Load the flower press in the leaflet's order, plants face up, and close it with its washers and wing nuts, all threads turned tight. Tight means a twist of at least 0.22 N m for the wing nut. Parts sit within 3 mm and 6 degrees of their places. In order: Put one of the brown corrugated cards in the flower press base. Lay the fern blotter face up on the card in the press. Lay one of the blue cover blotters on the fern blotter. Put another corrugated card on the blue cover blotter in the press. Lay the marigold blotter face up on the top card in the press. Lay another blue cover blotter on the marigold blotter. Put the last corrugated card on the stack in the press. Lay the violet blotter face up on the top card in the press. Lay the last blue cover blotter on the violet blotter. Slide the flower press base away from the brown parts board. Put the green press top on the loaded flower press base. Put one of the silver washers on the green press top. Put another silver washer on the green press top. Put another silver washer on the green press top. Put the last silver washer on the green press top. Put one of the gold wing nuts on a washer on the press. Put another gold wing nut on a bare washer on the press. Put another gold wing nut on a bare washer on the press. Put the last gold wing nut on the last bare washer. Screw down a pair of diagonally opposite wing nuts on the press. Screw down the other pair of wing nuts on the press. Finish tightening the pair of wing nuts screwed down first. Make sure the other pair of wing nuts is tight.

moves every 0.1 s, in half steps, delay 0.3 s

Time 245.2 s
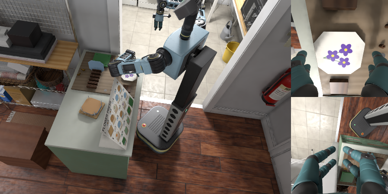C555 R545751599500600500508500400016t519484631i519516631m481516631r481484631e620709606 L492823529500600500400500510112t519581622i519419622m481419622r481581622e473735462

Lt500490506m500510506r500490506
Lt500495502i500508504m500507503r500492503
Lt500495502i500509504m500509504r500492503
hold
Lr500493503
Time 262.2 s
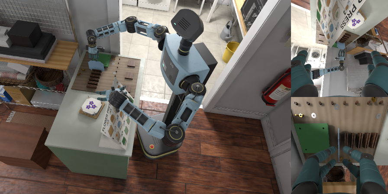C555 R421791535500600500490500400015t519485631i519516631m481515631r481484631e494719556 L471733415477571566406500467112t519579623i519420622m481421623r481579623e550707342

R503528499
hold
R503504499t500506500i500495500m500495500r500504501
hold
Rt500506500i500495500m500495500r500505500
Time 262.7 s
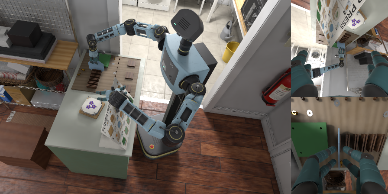C555 R421800536500600500491500400015t519485631i519516631m481515631r481484631e493722553 L471733415477571566406500467112t519579623i519420622m481421623r481579623e550707342

Rt500506500i500495500m500495500r500506500
Rt500506500i500495500m500495500r500506500
Ri500495500m500495500r500505500
Rt500502499i500498499m500498499r500502499
Rt500507496i500491496m500491496r500508496
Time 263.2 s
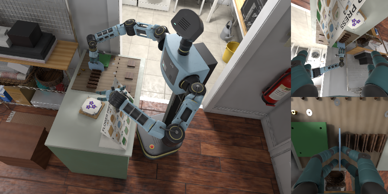C555 R421800536500600500491500400001t519492632i519510631m481509631r481490631e493723553 L471733415477571566406500467112t519579623i519420622m481421623r481579623e550707342

Rt500512493i500483491m500483491r500515492
Rt500515492i500479488m500479488r500520489
Rr500518490
Ri500480489
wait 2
R503496499
R503486499
R504474498
R504450498
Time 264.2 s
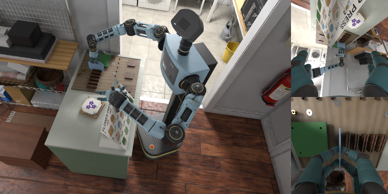C555 R421800536500600500491500400000t519494631i519508631m481507631r481494630e493723553 L471733415477571566406500467112t519579623i519420622m481421623r481579623e550707342

R507430497498500499500
R512410488494500499500
R522398476486498496500
R534390455474494493500
R548384438463490491500
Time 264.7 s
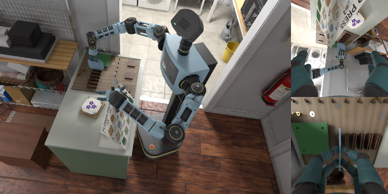C555 R421794535500600500491500400000t519494631i519508631m481507631r481494630e493720555 L471733415477571567406500467112t519579623i519420622m481421623r481579623e550707342

R559382423455486489500e525466532
R567378414451484488500e524470529
R570378409447484486500e519470523
R571378408446484485500e521480520
R571378408446484485500e514480516
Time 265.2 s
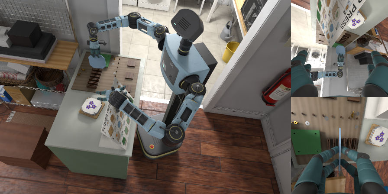C555 R428771525504598480496481402000t519494631i519508631m481507631r481494630e498714562 L471733415477571567406500467112t519579623i519420622m481421623r481579623e550707342

R569378406446484485500e510484511
R569386404447484486500e506488506
R566396400452484487500e500496500
R559420393460486492500
R552444384472486497500
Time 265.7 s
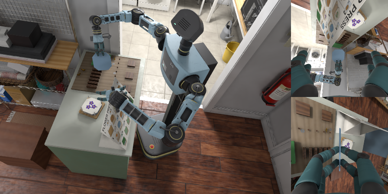C555 R442747506515585449503448414000t519494631i519508631m481507631r481494630e502709566 L471733415477571567406500467112t519579623i519420622m481421623r481579623e550707342

R543466376481488500500
R539480371488490504500
R537490368491490506500
R536494365495492509500
R536496365495492509500
